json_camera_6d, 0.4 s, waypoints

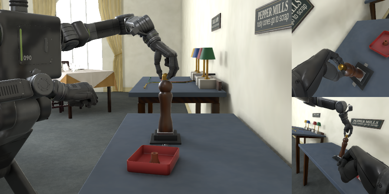R -201 30 1133, 23 65 72, 80 -55 24, 0, tips 21 44 80, 17 48 124, 6 43 75, -10 41 66, -22 39 60. L 76 -83 1255, 1 99 14, -87 -6 48, 17, tips 15 -30 124, 24 -63 125, 6 -62 125, -10 -40 59, -21 -40 54. Base. Camera 355, -1 -99 -14
{"right": {"position": [-0.201, 0.030, 1.133], "rotation": [-0.553, -0.525, 0.647, 0.802, -0.546, 0.242], "gripper": 0.000, "thumb": [0.021, 0.044, 0.080], "index": [0.017, 0.048, 0.124], "middle": [0.006, 0.043, 0.075], "ring": [-0.010, 0.041, 0.066], "little": [-0.022, 0.039, 0.060]}, "left": {"position": [0.076, -0.083, 1.255], "rotation": [-0.484, 0.131, -0.865, -0.875, -0.061, 0.481], "gripper": 0.017, "thumb": [0.015, -0.030, 0.124], "index": [0.024, -0.063, 0.125], "middle": [0.006, -0.062, 0.125], "ring": [-0.010, -0.040, 0.059], "little": [-0.021, -0.040, 0.054]}, "base": [0.000, 0.000, 0.000]}

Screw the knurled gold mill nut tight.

{"right": {"position": [-0.201, 0.030, 1.133], "rotation": [-0.553, -0.526, 0.646, 0.802, -0.547, 0.240], "gripper": 0.000, "thumb": [0.021, 0.044, 0.081], "index": [0.016, 0.048, 0.124], "middle": [0.006, 0.043, 0.075], "ring": [-0.010, 0.041, 0.067], "little": [-0.022, 0.039, 0.059]}, "left": {"position": [0.076, -0.083, 1.255], "rotation": [-0.929, 0.064, -0.364, -0.369, -0.128, 0.921], "gripper": 0.003, "thumb": [0.017, -0.046, 0.119], "index": [0.023, -0.054, 0.122], "middle": [0.006, -0.055, 0.122], "ring": [-0.011, -0.042, 0.056], "little": [-0.021, -0.041, 0.052]}, "base": [0.000, 0.000, 0.000]}
